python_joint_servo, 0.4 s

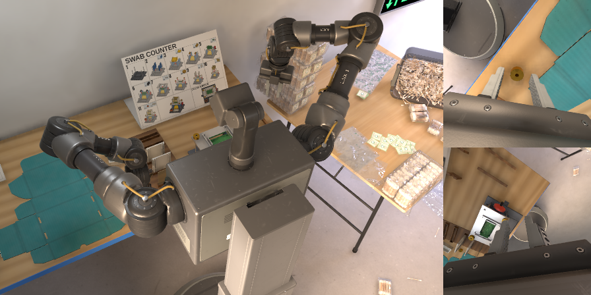R joints 139 53 -127 127 -77 24 22, 410 -370 312, 0 0 -100, -70 -71 0, 29. L joints 89 21 -127 128 -60 -22 130, 347 183 27, 0 0 -100, 88 48 -1, 47. Torso joints 744. Base. Camera -602 486 1557, 54 -35 -77, -49 -87 5
right.servo_j([2.431, 0.919, -2.223, 2.215, -1.341, 0.427, 0.390])
right.gripper.move(0.029)
left.servo_j([1.559, 0.363, -2.212, 2.240, -1.040, -0.388, 2.272])
left.gripper.move(0.047)
torso.move(0.744)
base.move(0.000, 0.000, 0.000)

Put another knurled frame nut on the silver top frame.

right.servo_j([2.429, 0.920, -2.224, 2.216, -1.340, 0.424, 0.390])
left.servo_j([1.504, 0.381, -2.177, 2.212, -1.071, -0.410, 2.235])
torso.move(0.745)
